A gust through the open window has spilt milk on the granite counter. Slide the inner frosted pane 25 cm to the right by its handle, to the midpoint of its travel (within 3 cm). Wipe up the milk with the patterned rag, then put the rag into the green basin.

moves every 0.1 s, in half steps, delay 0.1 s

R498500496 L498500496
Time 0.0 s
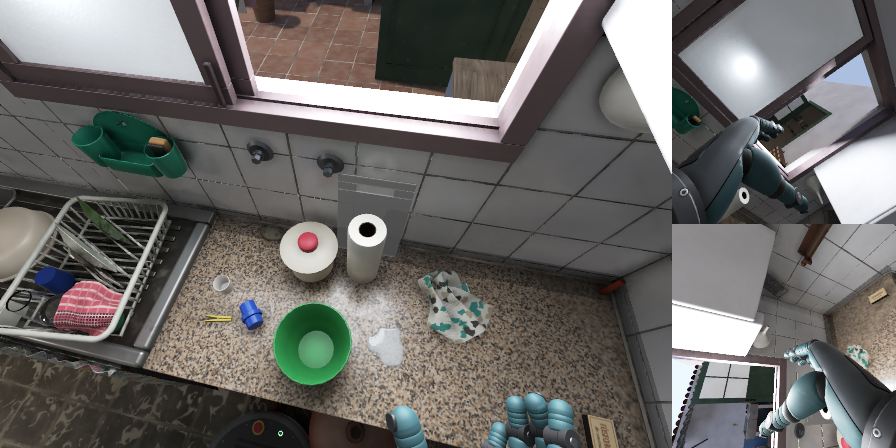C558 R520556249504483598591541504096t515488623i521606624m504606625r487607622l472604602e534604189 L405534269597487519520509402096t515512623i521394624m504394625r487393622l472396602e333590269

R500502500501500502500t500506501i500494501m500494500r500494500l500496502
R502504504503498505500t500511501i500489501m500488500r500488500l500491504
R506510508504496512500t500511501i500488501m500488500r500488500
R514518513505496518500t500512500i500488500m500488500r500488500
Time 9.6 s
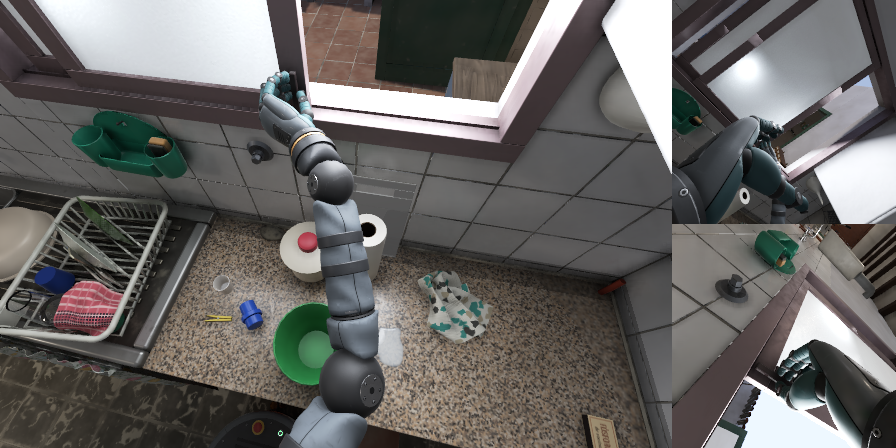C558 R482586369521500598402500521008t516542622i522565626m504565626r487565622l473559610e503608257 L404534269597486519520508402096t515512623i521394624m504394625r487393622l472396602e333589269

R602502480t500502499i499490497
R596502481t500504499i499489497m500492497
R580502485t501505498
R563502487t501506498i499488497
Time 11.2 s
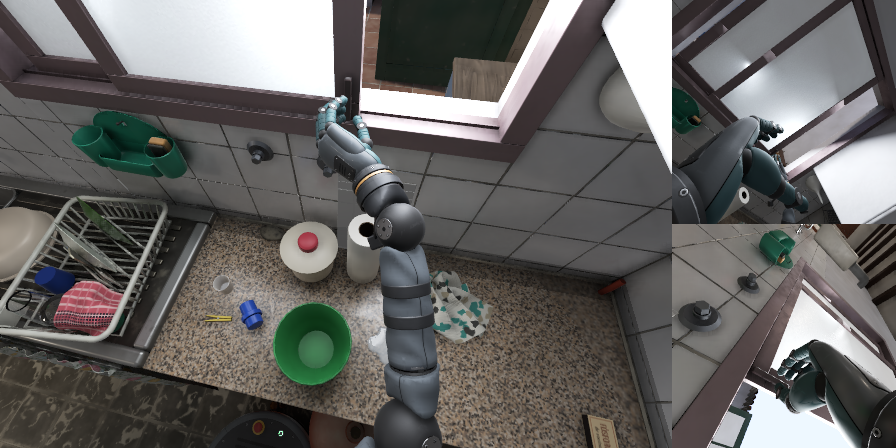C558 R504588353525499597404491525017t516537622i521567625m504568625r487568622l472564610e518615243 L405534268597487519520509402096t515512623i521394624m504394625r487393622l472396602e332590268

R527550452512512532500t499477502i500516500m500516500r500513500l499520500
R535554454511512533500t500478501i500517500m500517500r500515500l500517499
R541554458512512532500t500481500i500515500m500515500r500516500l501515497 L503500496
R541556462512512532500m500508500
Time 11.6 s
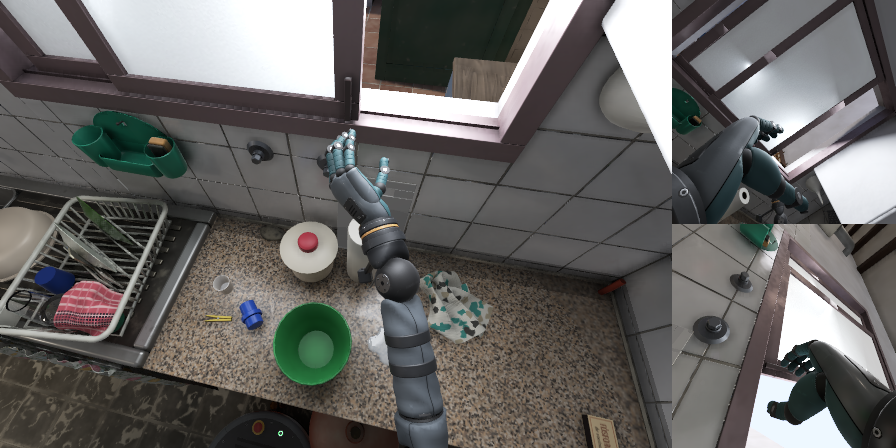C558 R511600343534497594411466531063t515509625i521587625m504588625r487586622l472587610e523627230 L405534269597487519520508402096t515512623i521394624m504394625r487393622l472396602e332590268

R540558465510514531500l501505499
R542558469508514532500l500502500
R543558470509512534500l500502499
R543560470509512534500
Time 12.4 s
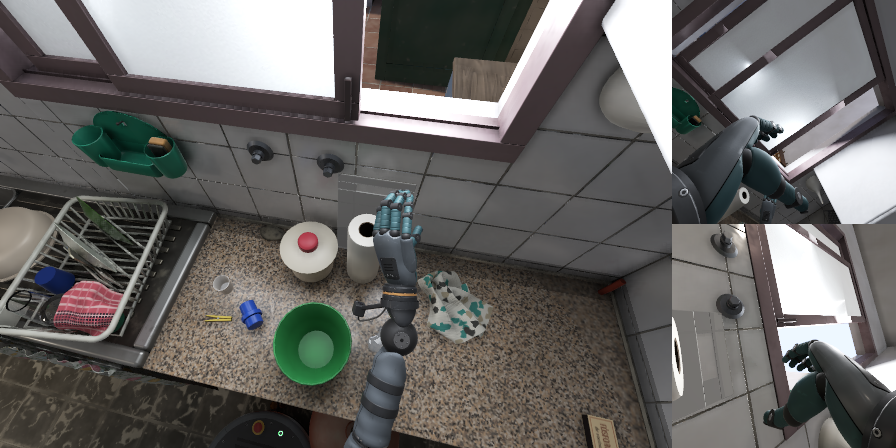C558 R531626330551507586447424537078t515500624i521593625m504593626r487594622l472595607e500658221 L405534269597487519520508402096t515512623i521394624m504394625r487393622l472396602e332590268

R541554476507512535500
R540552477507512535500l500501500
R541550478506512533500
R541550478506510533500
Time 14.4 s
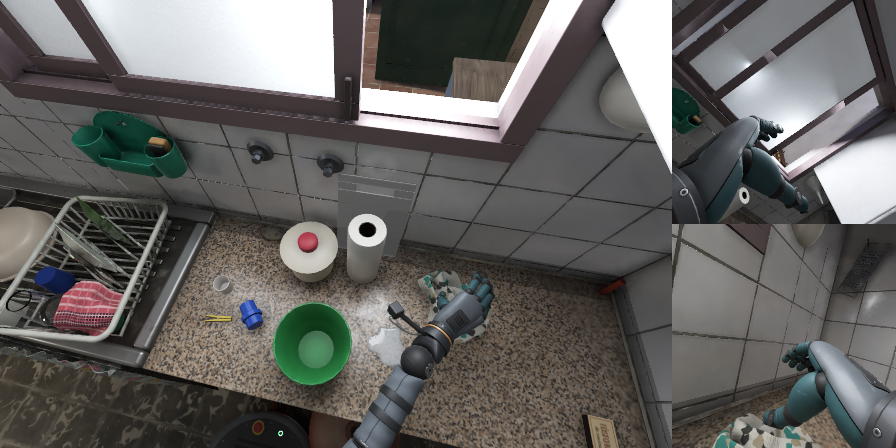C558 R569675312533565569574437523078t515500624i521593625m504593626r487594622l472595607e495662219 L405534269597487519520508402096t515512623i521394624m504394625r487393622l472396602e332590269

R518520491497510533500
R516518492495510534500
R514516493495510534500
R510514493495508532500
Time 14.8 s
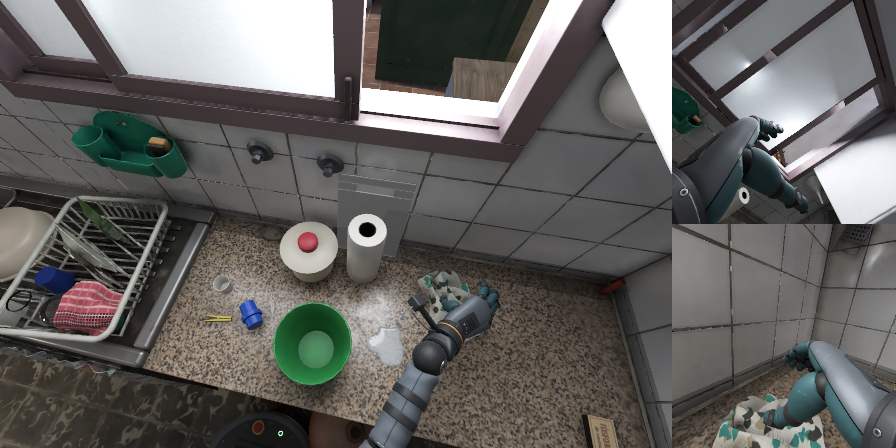C558 R572680311520574565590460518078t515500624i521593625m504593626r487594622l472595607e502658219 L405534269597487519520508402096t515512623i521394624m504394625r487393622l472396602e333590269

R508512494494508528500
R506508494495506521500
R503504496498504513500
R501500497499502507500
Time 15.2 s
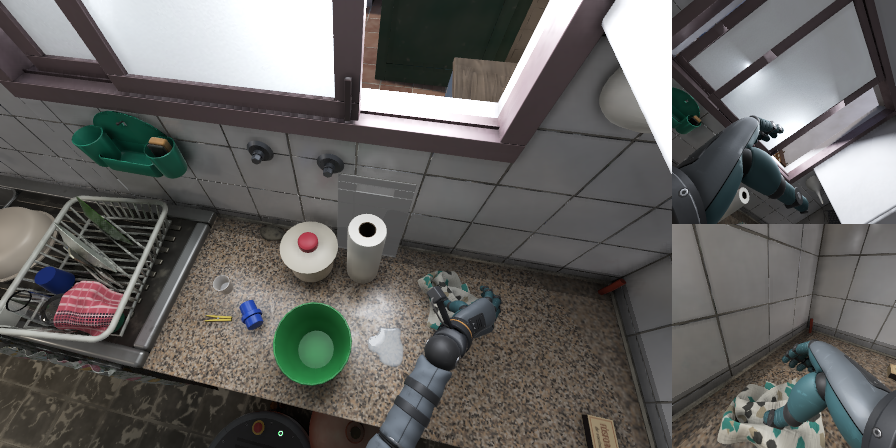C558 R574683310509579561597478514078t515500624i521593625m504593626r487594622l472595607e506655222 L405534269597487519520508402096t515512623i521394624m504394625r487393622l472396602e333590269

hold
hold
hold
hold
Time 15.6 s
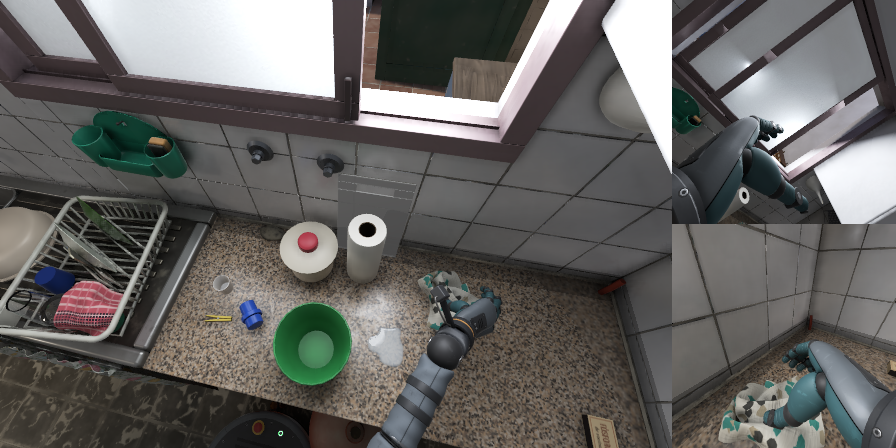C558 R574683310507579561597481513078t515500624i521593625m504593626r487594622l472595607e506654222 L405534269597487519520508402096t515512623i521394624m504394625r487393622l472396602e333590269

hold
R496498497
hold
R497500499
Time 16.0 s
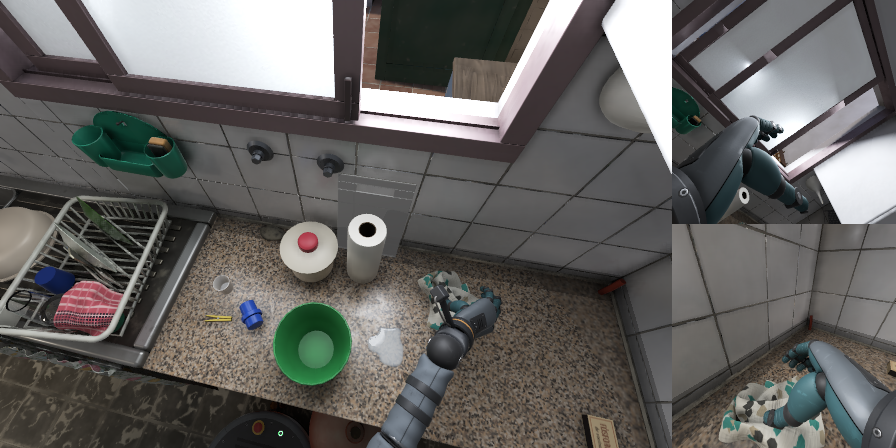C558 R573683310507579561597481513078t515500624i521593625m504593626r487594622l472595607e506654222 L405534269597487519520508402096t515512623i521394624m504394625r487393622l472396602e333590269

hold
hold
hold
R498506496e501506502 L498508496e501512502
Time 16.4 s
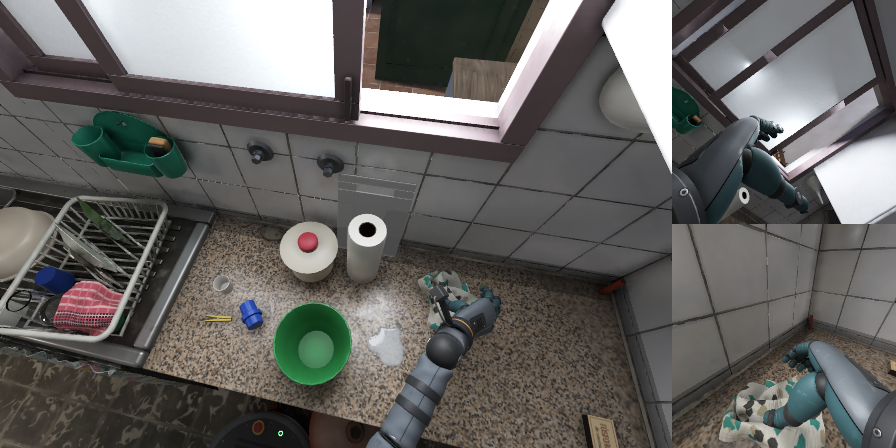C558 R573684310507579561597481513078t515500624i521593625m504593626r487594622l472595607e506654222 L405534269597487519520508402096t515512623i521394624m504394625r487393622l472396602e333590269

R498522496e501522502 L498524496e501528502
R499538498e502536504 L496540497e498542501
R499548498e500542504 L497548499e497552499
R499550498e498542505 L499552498e497554499
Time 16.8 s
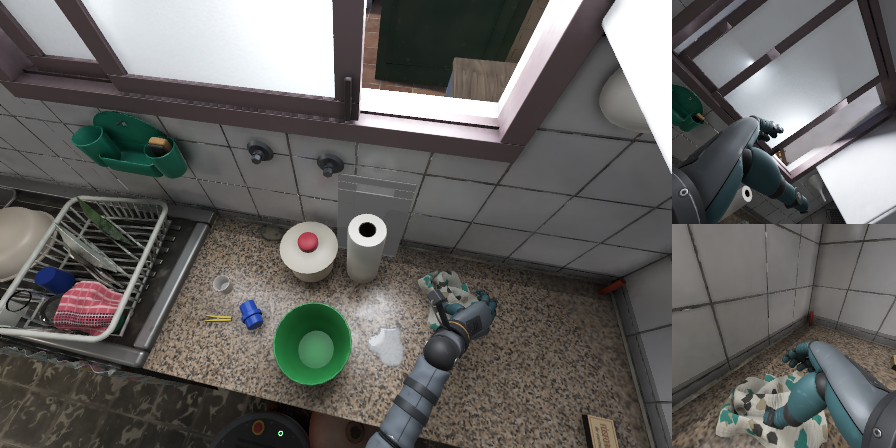C558 R573690310507579561597481513078t515500624i521593625m504593626r487594622l472595607e506659222 L405541269597487519520508402096t515512623i521394624m504394625r487393622l472396602e332595268

R497544499e498540505 L498546496e498548501
R499536498e500538504 L498538496e501542502
R499536498e501538502 L498538496e501542502
R499532498e501538502 L498534496e504538503
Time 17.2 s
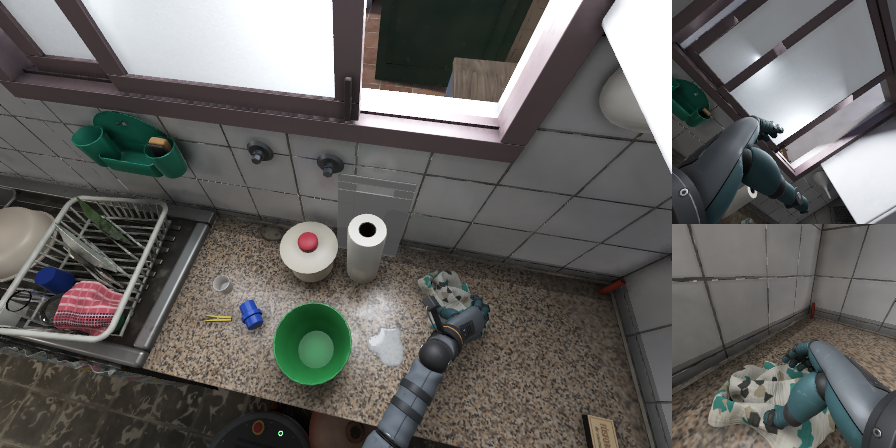C558 R573700310507579561597480513078t515500624i521593625m504593626r487594622l472595607e506668222 L405551269597487519520509402096t515512623i521394624m504394625r487393622l472396602e332606268

R499520498e501534502 L498522496e506526503
Re501516502 L499506498
hold
hold
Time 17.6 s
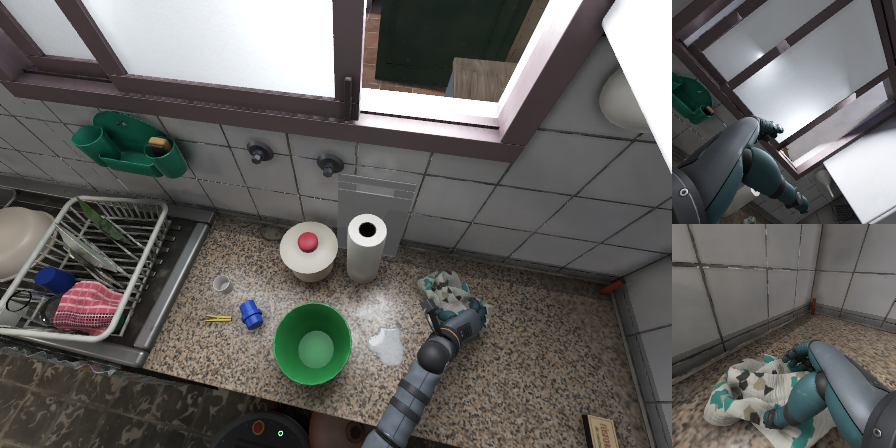C558 R574704310507579561597480513078t515500624i521593625m504593626r487594622l472595607e506675222 L405554269597487519520508402096t515512623i521394624m504394625r487393622l472396602e333611269

R496500497
hold
Rt500505500i500495500m500495500r500496500l500497501
R499502498
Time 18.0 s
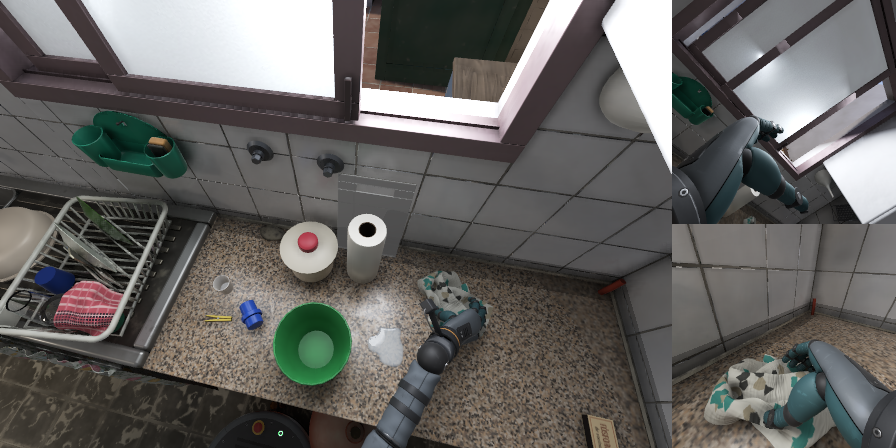C558 R573704310507579561597480513078t515500624i521593625m504593626r487594622l472595607e506675222 L405554269597487519520508402096t515512623i521394624m504394625r487393622l472396602e333611269

R499504498t500505500i500495500m500495500
Rt500505500i500495500m500495500r500496500l500495501
Ri500495500m500495500r500496500l500492501
Rt500504500i500495500m500495500r500496500l500492501
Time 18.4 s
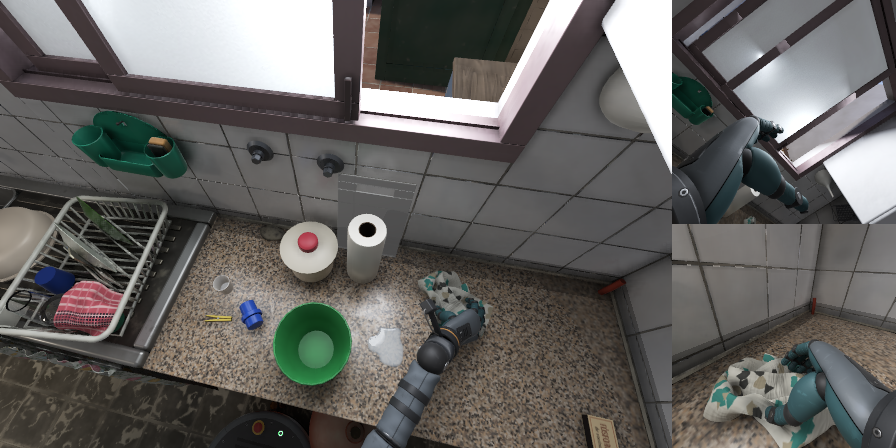C558 R573705310507579561597481513065t515506624i521586625m504586626r487589622l473589609e506675222 L405554269597487519520508402096t515512623i521394624m504394625r487393622l472396602e333611269

Rt500504500i500495500m500495500r500496500l500494500
Rt500504500i500495500m500495500r500496500l500495500
Rt500504500i500495500m500495500r500495500l500495500
Rt500504500i500495500m500494500r500495500l500495500
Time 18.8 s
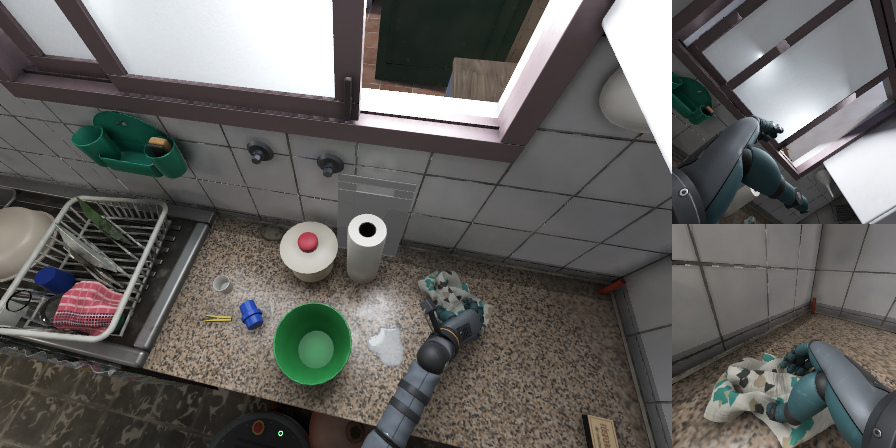C558 R573705310507579561597481513055t515511624i521580625m504580626r487584622l473581609e506675222 L405554269597487519520508402096t515512623i521394624m504394625r487393622l472396602e333611269

Rt500504500i500495500m500494500r500495500l500495500
Rt500504500i500495500m500494500r500495500l500495500
Rt500504500i500495500m500494500r500495500l500495500
Rt500505500i500495500m500494500r500494500l500495500
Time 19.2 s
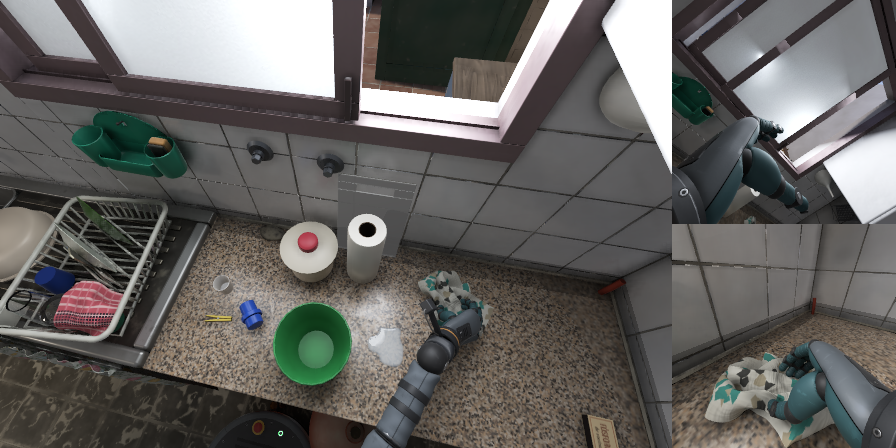C558 R573705310507579561597481513044t515515624i521574625m504573626r487577622l472574609e506675222 L405554269597487519520508402096t515512623i521394624m504394625r487393622l472396602e333611269

Rt500505500i500495500m500494500r500494500l500495500
Rt500505500i500495500m500494500r500494500l500495500
Rt500505500i500495500m500494500r500494500l500495500
Rt500505500i500495500m500494500r500494500l500495500
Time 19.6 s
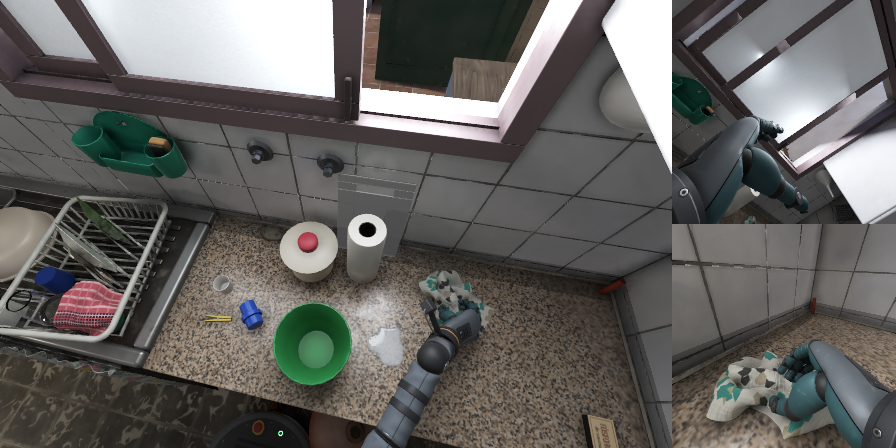C558 R573705310507579561597481513032t515520625i521568625m504565626r487570622l472568609e506675222 L405554269597487519520508402096t515512623i521394624m504394625r487393622l472396602e333611269

Rt500505500i500495500m500494500r500494500l500495500
Rt500505500i500495500m500494500r500494500l500495500
Rt499506500i500495500m500494500r500494499l500495500
Rt499506500i500494500m500494500r500494499l500495500
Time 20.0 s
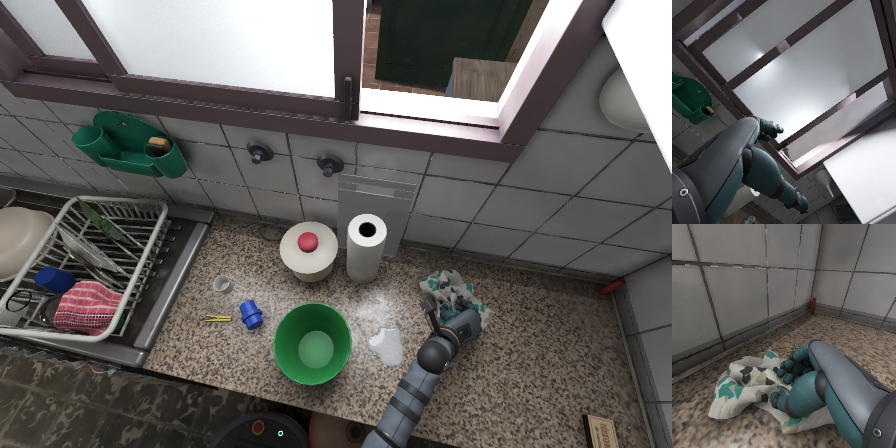C558 R573705310507579561597481513020t516526625i521562626m504558626r487563622l472562609e506675222 L405554269597487519520508402096t515512623i521394624m504394625r487393622l472396602e333611269

Rt499506500i500494500m500494500r500494500l500495500
Rt500506500i500494500m500494500r500495500l500495500
Rt500507500i500494500m500493500r500495500l500495500
Rt500507499i500493499m500494499r500494500l501495500
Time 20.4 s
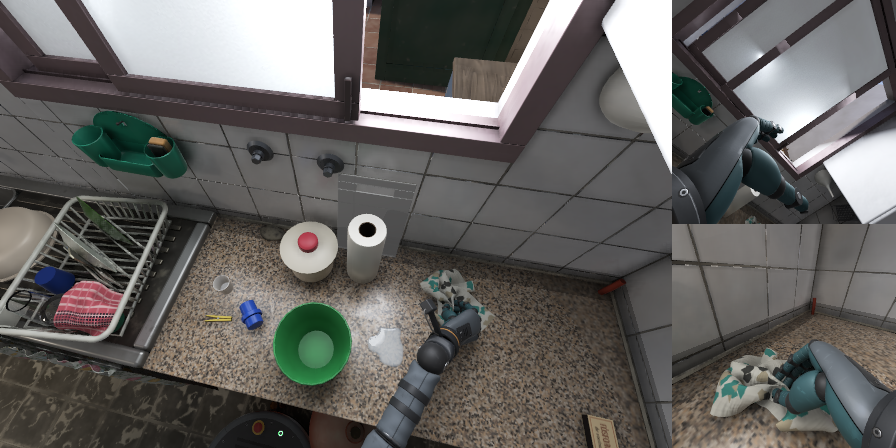C558 R573704310507579561597480513007t515532625i521556626m504551626r487556622l472556609e506675222 L405554269597487519520508402096t515512623i521394624m504394625r487393622l472396602e333611269

Rt500508500i500493499r500495500l501495500
Rt500508499i500494498r500494500l500495500
Rt501510497m501496498r500495500
Rt502526490i499486495m501492496l500498500
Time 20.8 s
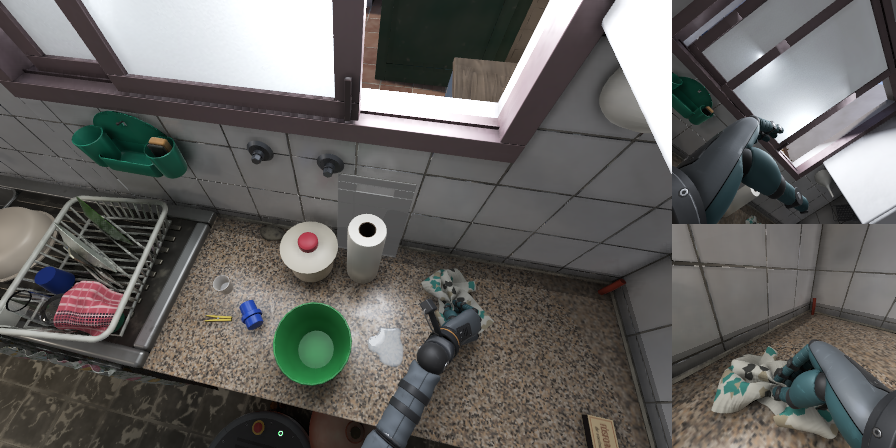C558 R573704310507579561597480513001t515534626i521552626m504549627r487550622l472550609e506675222 L405554269597487519520508402096t515512623i521394624m504394625r487393622l472396602e333611269

Rt505538482i498479491m501489494
Rt505542479i497477489m501487493
Rt505542478
hold
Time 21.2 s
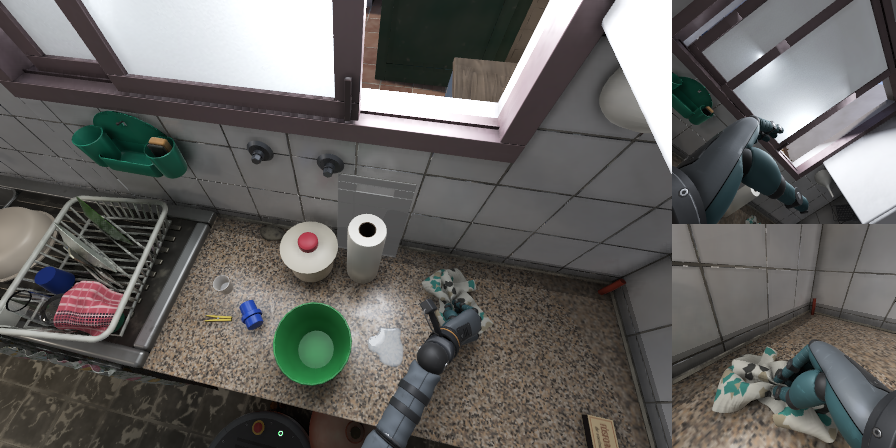C558 R573704310508579561597480513000t515535626i521551626m503549627r487548622l472549609e506675222 L405554269597487519520508402096t515512623i521394624m504394625r487393622l472396602e333611269

Rm501487492
hold
R496492497
R494482497
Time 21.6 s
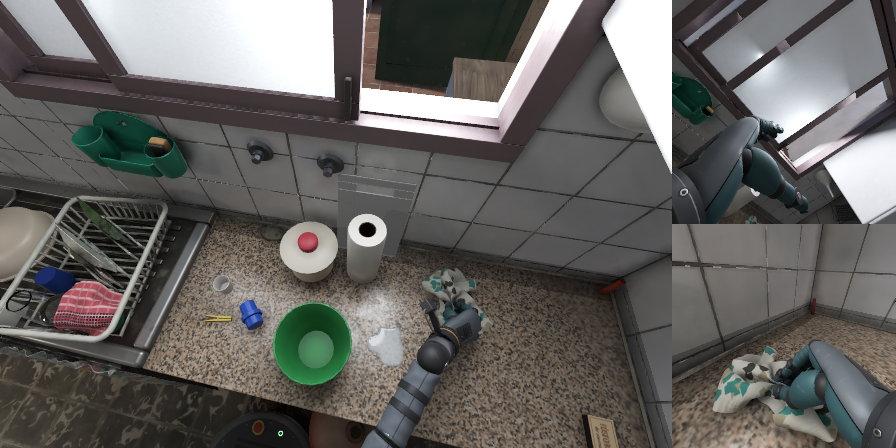C558 R573704310508579561597480513000t516535625i522551626m505549627r487548622l472549609e506675222 L405554269597487519520508402096t515512623i521394624m504394625r487393622l472396602e333611269

R490460494
R484438491
R472424485499494498500
R460420480499488498500
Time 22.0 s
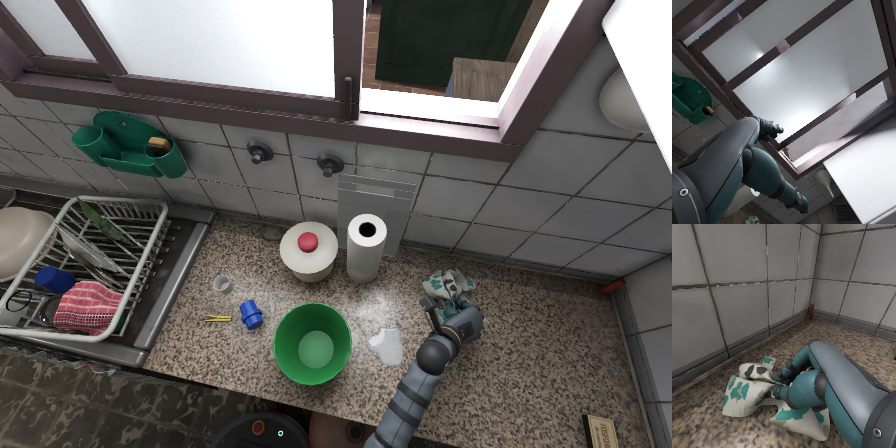C558 R571694308507579561597480514000t516536625i522551626m506550627r487547622l472549609e506675221 L405554269597487519520508402096t515512623i521394624m504394625r487393622l472396602e333611269

R451438476498478496500
R445464473498466496500
R442486472498462496500e521496437
R443496474497462495500
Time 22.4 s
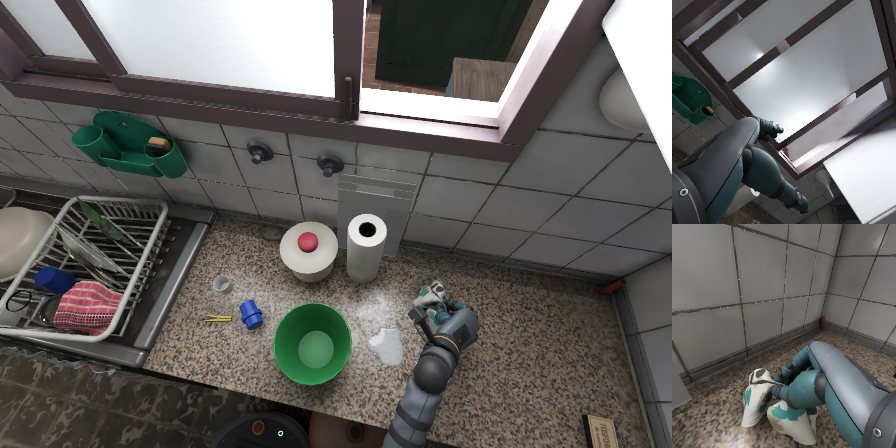C558 R559683303498580560592478532000t516535625i522551626m506550627r487547622l472549609e509676212 L405554269597487519520508402096t515512623i521394624m504394625r487393622l472396602e333611269

R447504476497462495500
R448508475498462496500
R448510475498462496500
R447508476500462496500
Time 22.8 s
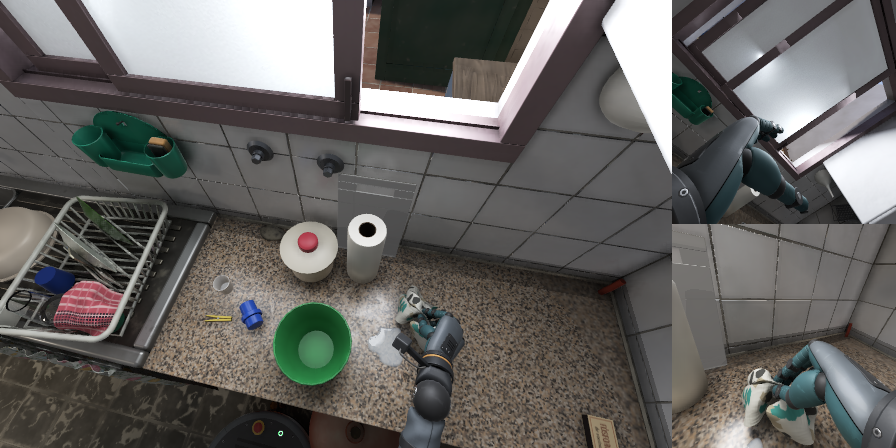C558 R547685298484581556578476557000t516535625i522551626m506550627r487547622l472549609e512675199 L405554269597487519520509402096t515512623i521394624m504394625r487393622l472396602e333611269

R449508477498464496500
R455508479498468496500
R465506485498476496500
R476504488499482498500
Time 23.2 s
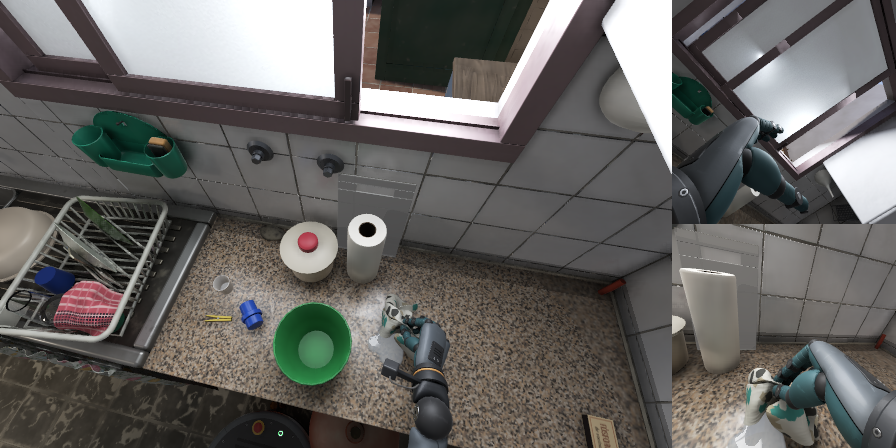C558 R536687293474583550560474575000t516535625i522551626m506550627r487547622l472549609e515671190 L405554269597487519520509402096t515512623i521394624m504394625r487393622l472396602e333611269

R485502492
R495500496500496500500
hold
hold
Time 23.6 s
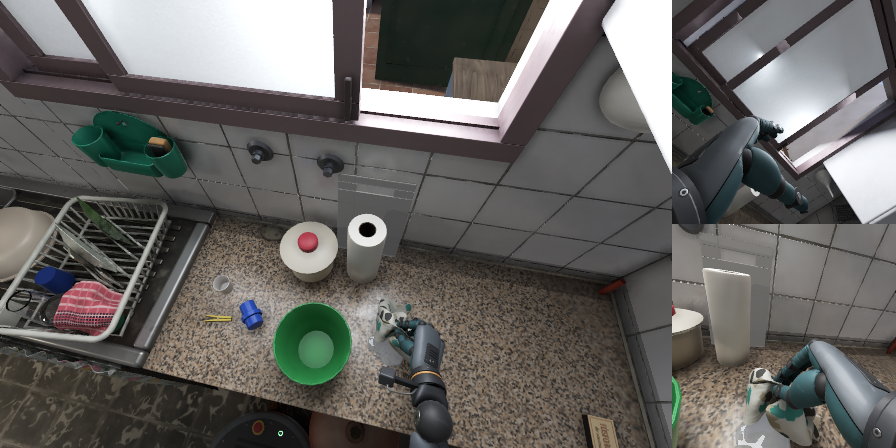C558 R534687292471583547555474579000t516535625i522551626m506550627r487547622l472549609e515670188 L405554269597487519520508402096t515512623i521394624m504394625r487393622l472396602e333611269

hold
hold
hold
hold
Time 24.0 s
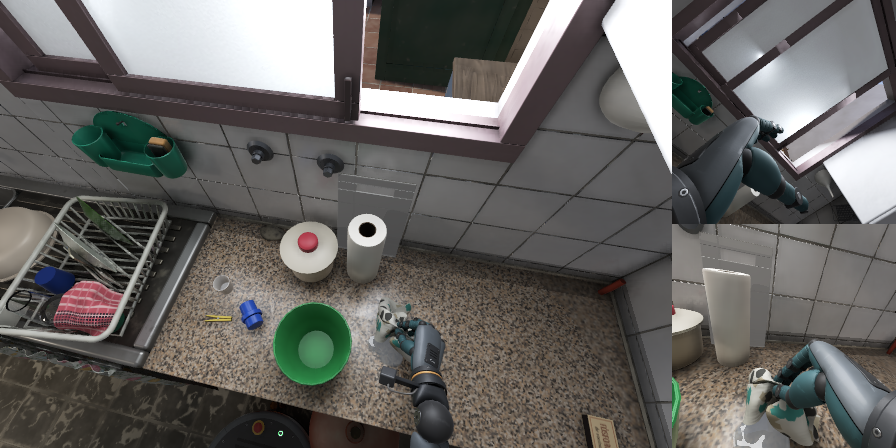C558 R534687292471583547555474579000t516535625i522551626m506550627r487547622l472549609e515670188 L405554269597487519520508402096t515512623i521394624m504394625r487393622l472396602e333611269

hold
hold
hold
R497508499
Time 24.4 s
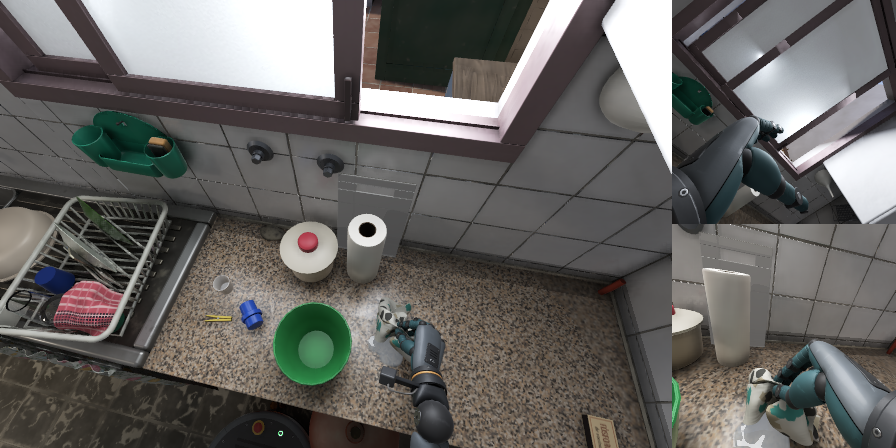C558 R534687292471583547555474579000t516535625i522551626m506550627r487547622l472549609e515670188 L405554269597487519520508402096t515512623i521394624m504394625r487393622l472396602e333611269

R497518499
R499534498
R499546498
R498554496
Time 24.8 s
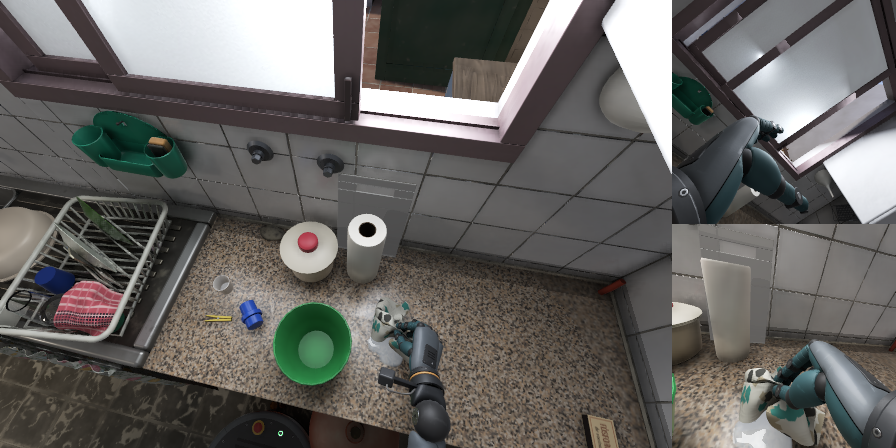C558 R534693292471583547555474579000t516535625i522551626m506550627r487547622l472549609e514671187 L405554269597487519520508402096t515512623i521394624m504394625r487393622l472396602e333611269

R499554498
R499544498
R495530503
R473516521
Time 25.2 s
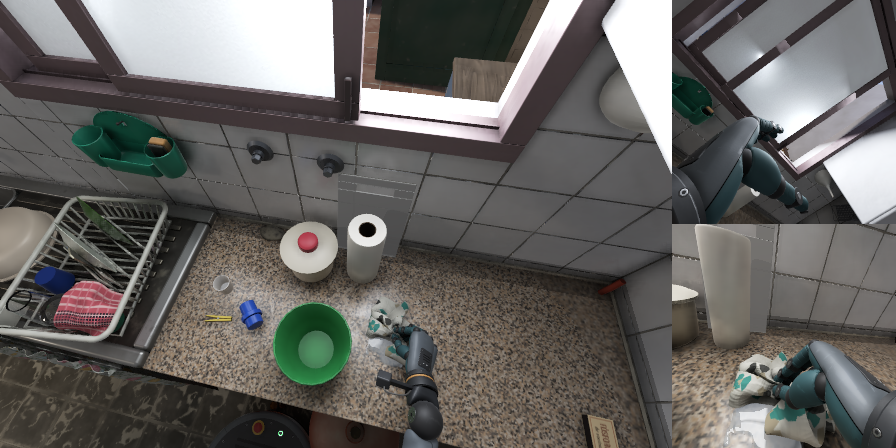C558 R534703292471583548555474579000t516535625i522551626m506550627r487547622l472549609e511674188 L405554269597487519520508402096t515512623i521394624m504394625r487393622l472396602e333611269

R450506538
R432500525
R424500497
R426500471
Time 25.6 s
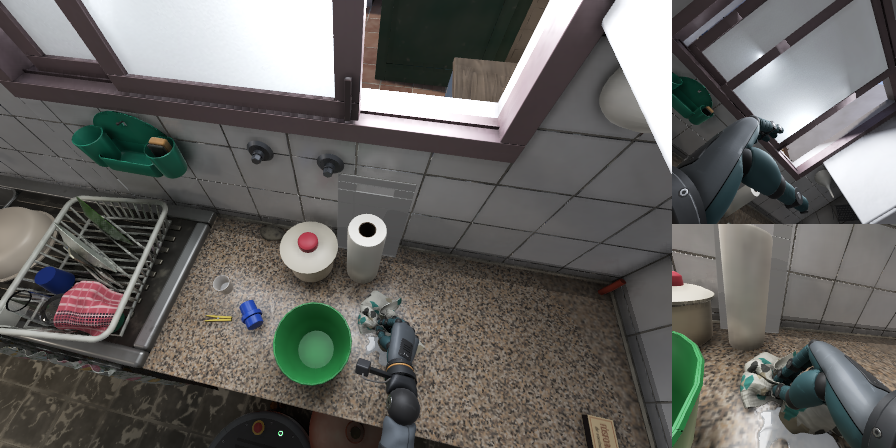C558 R523705297471583547555474579000t516535625i522551626m506550627r487547622l472549609e507678191 L405554269597487519520508402096t515512623i521394624m504394625r487393622l472396602e333611269

R434500453
R460500437
R488500427
R521502432
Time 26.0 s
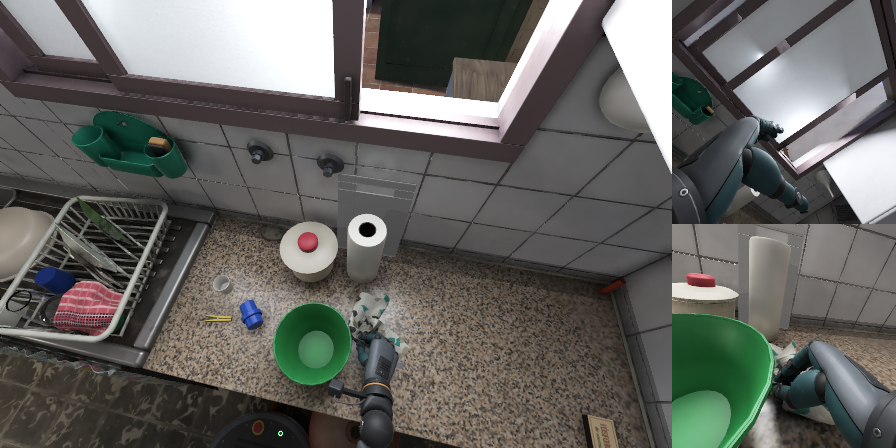C558 R511704286471583548555474579000t516535625i522551626m506550627r487548622l472549609e498681181 L405554269597487519520508402096t515512623i521394624m504394625r487393622l472396602e333611269

R549502442
R571502458
R578500477
R571500510
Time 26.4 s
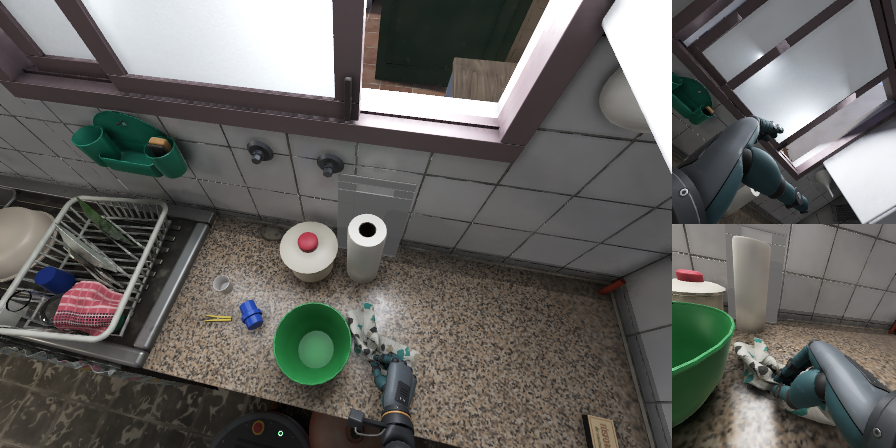C558 R523705276471583548555474579000t516535625i522551626m506550627r487547622l472549609e503673170 L405554269597487519520509402096t515512623i521394624m504394625r487393622l472396602e333611269

R556500541
R532500565
R510498574
R481500571
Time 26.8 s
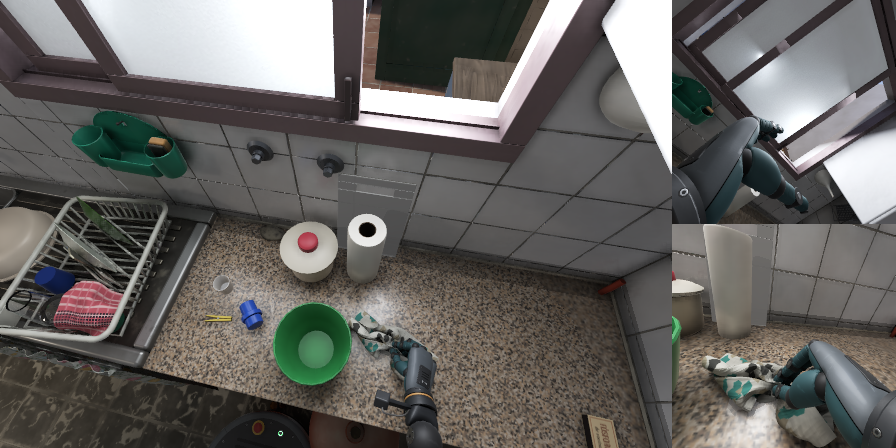C558 R533705286471583547555474579000t516535625i522551626m506550627r487546622l472549609e513669178 L405554269597487519520508402096t515512623i521394624m504394625r487393622l472396602e333611269

R457500559
R436498529
R427498495
R430500467
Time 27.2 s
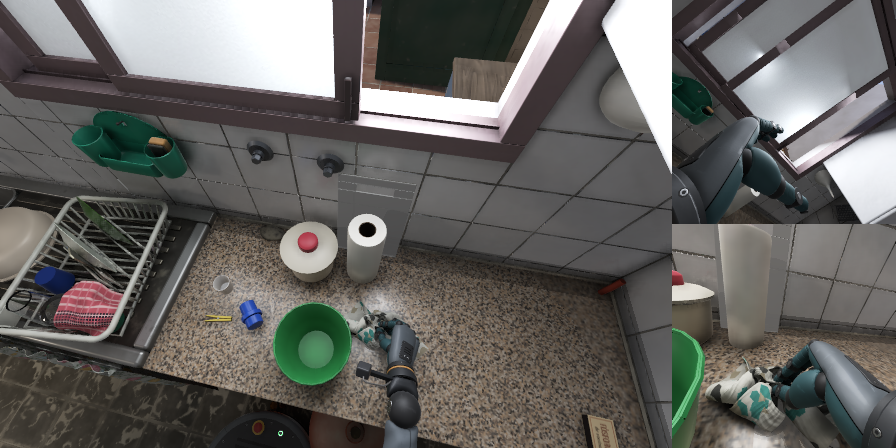C558 R523705296471583547555474579000t516535625i522551626m506550627r487547622l472549609e510675189 L405554269597487519520508402096t515512623i521394624m504394625r487393622l472396602e333611269

R443500449
R476500438
R511500435
R539500445
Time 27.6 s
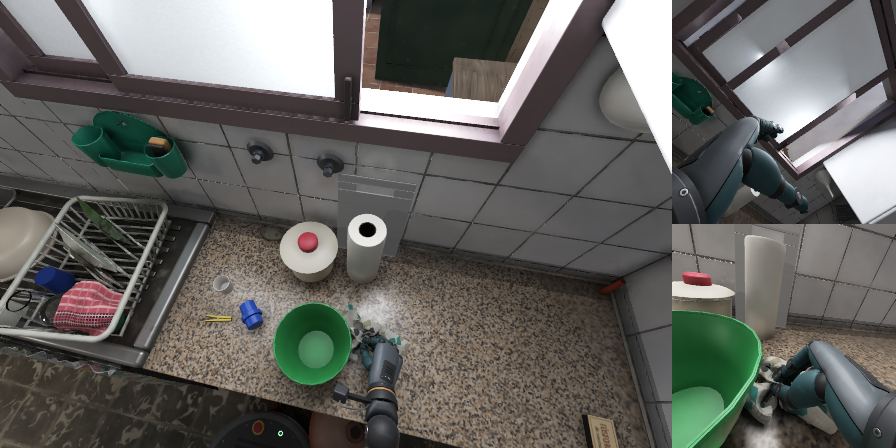C558 R514705284471583548555474579000t516535625i522551626m506550627r487548622l472549609e502678178 L405554269597487519520509402096t515512623i521394624m504394625r487393622l472396602e333611269

R552500461
R558500490
R556500516 L499500498
R537500539
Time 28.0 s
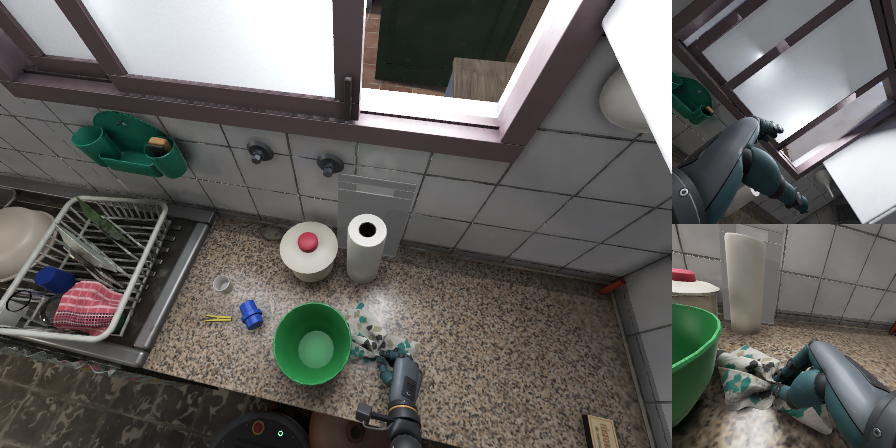C558 R526705279471583548555474579000t516536625i522551626m506550627r487547622l472549609e509669172 L405554269597487519520509402096t515512623i521394624m504394625r487393622l472396602e333611269

R514500552
R492498554
R477500546
R462500522
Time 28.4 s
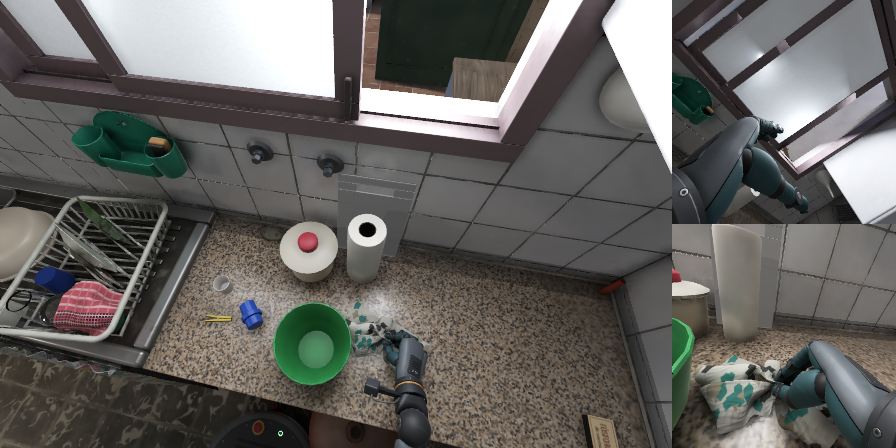C558 R528705290471583547555474579000t516536625i522551626m506550627r487547622l472549609e513670182 L405554269597487519520508402096t515512623i521394624m504394625r487393622l472396602e333611269

R451498497
R454498477
R465498469
R487500464
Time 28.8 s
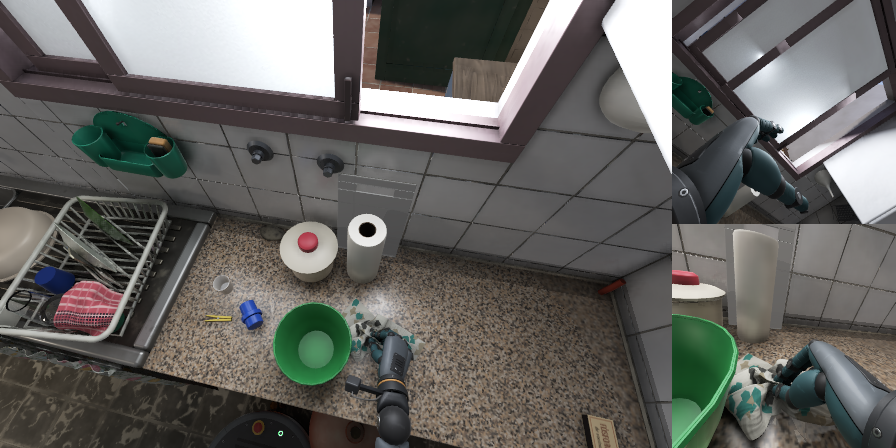C558 R519705289471583547555474579000t516535625i522551626m506550627r487548622l472549609e508675182 L405554269597487519520508402096t515512623i521394624m504394625r487393622l472396602e332611269

R510500463
R524500469
R530500480
R530500497
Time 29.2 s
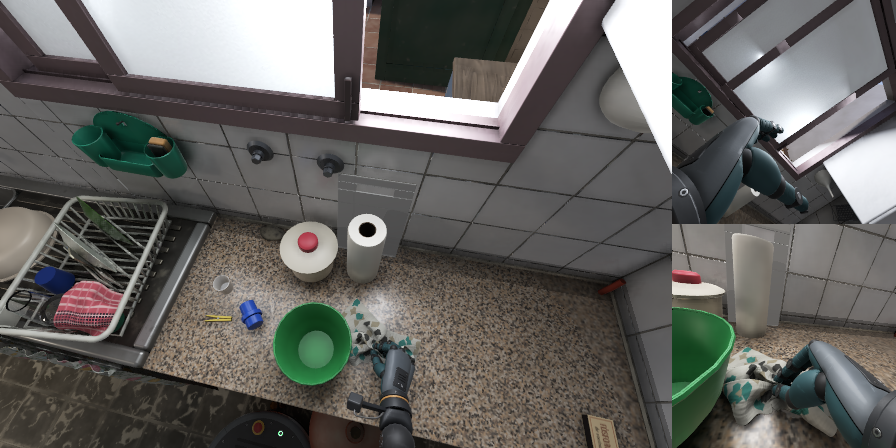C558 R521705282471583547555474579000t516536625i522551626m506550627r487547622l472549609e508672175 L405554269597487519520509402096t515512623i521394624m504394625r487393622l472396602e332611269

R526500511
R516500521
R504498525
R494498523
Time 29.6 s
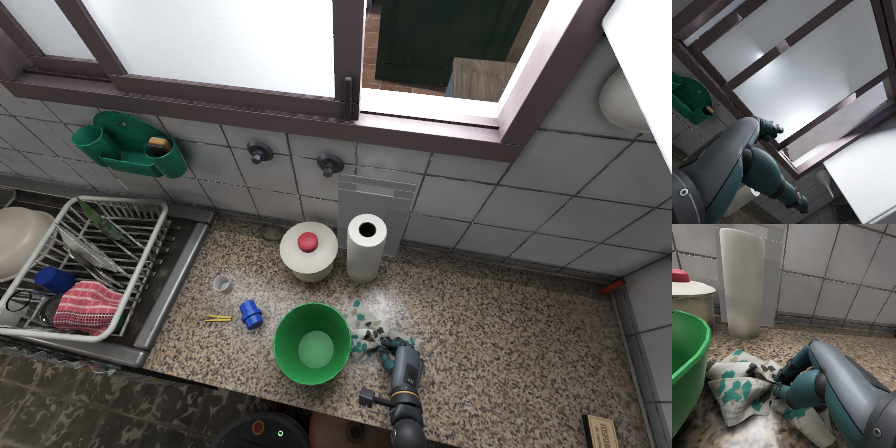C558 R526705285471583547555474579000t516536625i522551626m506550627r487547622l472549609e512669177 L405554269597487519520508402096t515512623i521394624m504394625r487393622l472396602e333611269

R488500520
R490500510
R495500503
hold
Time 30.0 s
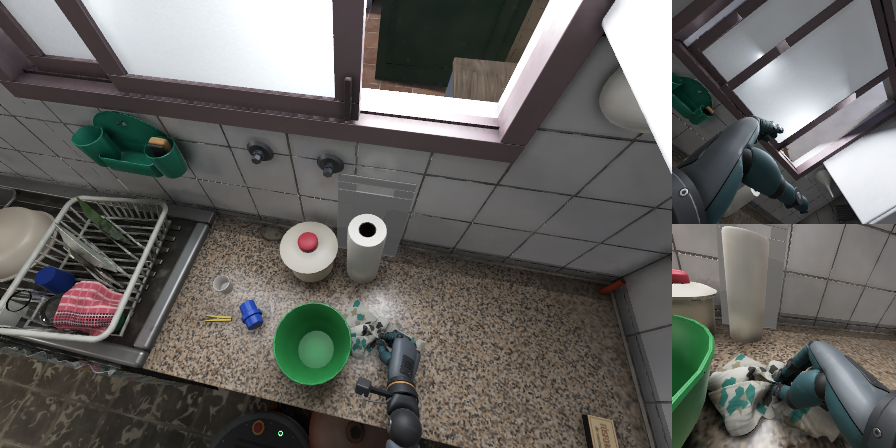C558 R524705289471583547555474579000t516536625i522551626m506550627r487547622l472549609e512672181 L405554269597487519520508402096t515512623i521394624m504394625r487393622l472396602e333611269

hold
hold
hold
hold
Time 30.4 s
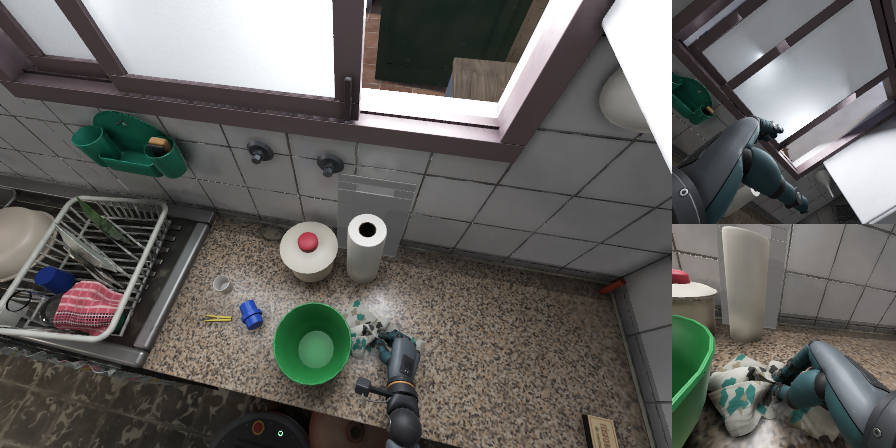C558 R524705289471583547555474579000t516536625i522551626m506550627r487547622l472549609e512672181 L405554269597487519520508402096t515512623i521394624m504394625r487393622l472396602e333611269

R499500498
hold
hold
R499490498
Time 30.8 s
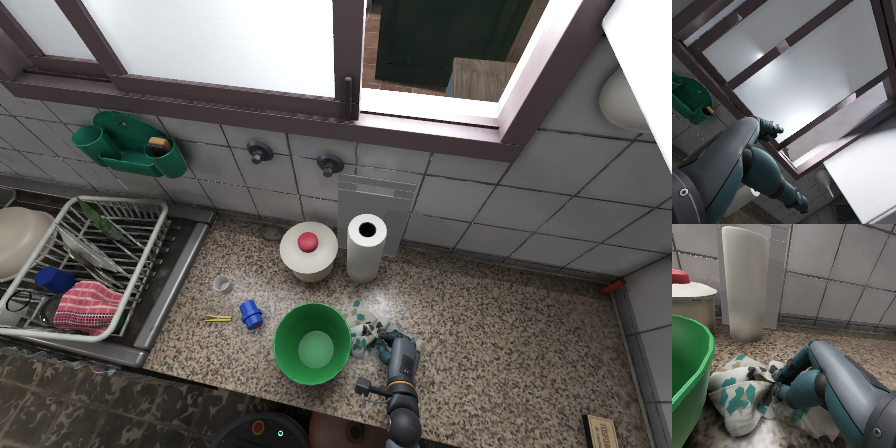C558 R524705289471583547555474579000t516536625i522551626m506550627r487547622l472549609e512672181 L405554269597487519520508402096t515512623i521394624m504394625r487393622l472396602e332611269

R499478498500498500500
R497456499499494498500
R497434499499490498500
R496414497499486498500
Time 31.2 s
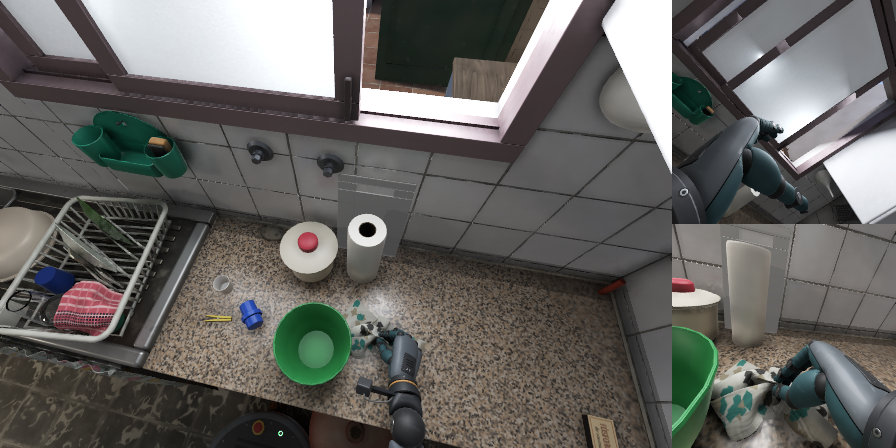C558 R524698289470584546553474581000t516535625i522551626m506550627r487547622l472549609e514670181 L405554269597487519520508402096t515512623i521394624m504394625r487393622l472396602e332611269

R496400497499486498500
R497394499500484500500
R496394500500484500500
R493394499499484498500
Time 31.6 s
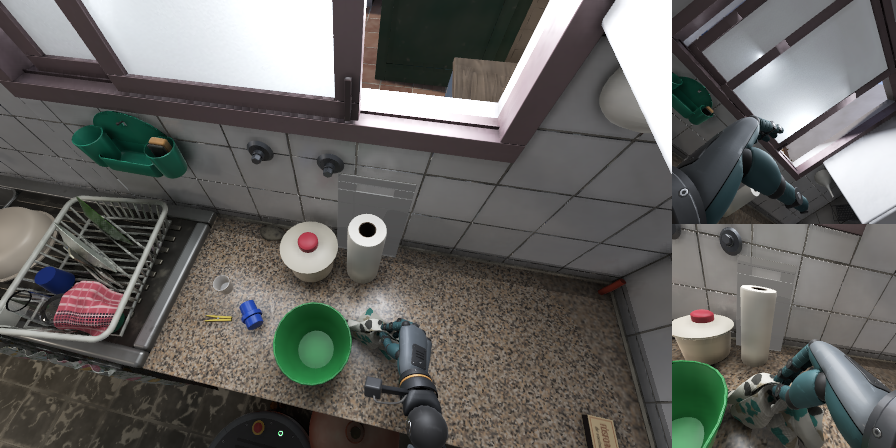C558 R524676289466584542543474587000t516535625i522551626m506550627r487547622l472549609e522659182 L405554269597487519520508402096t515512623i521394624m504394625r487393622l472396602e332611269

R487396498499484498500
R470400495499480498500
R451410492499478498500
R426438489499478498500
